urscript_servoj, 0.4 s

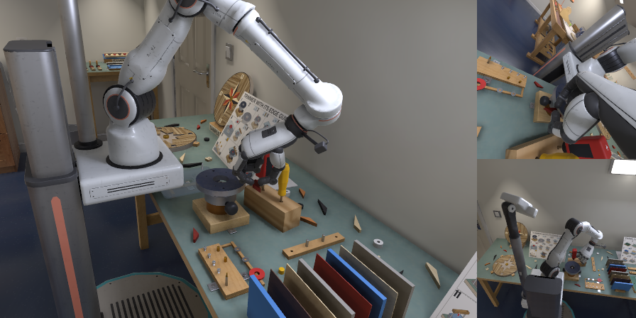R joints 44 29 101 -41 114 121, 331 -285 974, 2 22 -97, -91 42 7, 0, tips 24 49 154, 26 79 157, 9 62 97, -14 59 86, -31 57 78. Torso joints 574. Base. Camera -112 -1015 1434, 43 80 -41, 89 -45 4
servoj([0.7646, 0.5031, 1.7590, -0.7100, 1.9868, 2.1064])
rq_move(255)
set_thumb([0.024, 0.049, 0.154])
set_index([0.026, 0.079, 0.157])
set_middle([0.009, 0.062, 0.097])
set_ring([-0.014, 0.059, 0.086])
set_little([-0.031, 0.057, 0.078])
set_torso([0.574])
set_base([0.000, 0.000, 0.0000])

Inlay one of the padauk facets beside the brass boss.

servoj([0.5932, 0.2478, 2.0082, -0.7109, 2.0163, 2.1167])
rq_move(254)
set_thumb([0.025, 0.052, 0.153])
set_index([0.027, 0.077, 0.155])
set_ring([-0.014, 0.059, 0.085])
set_little([-0.030, 0.057, 0.078])
set_base([0.000, 0.000, -0.0003])
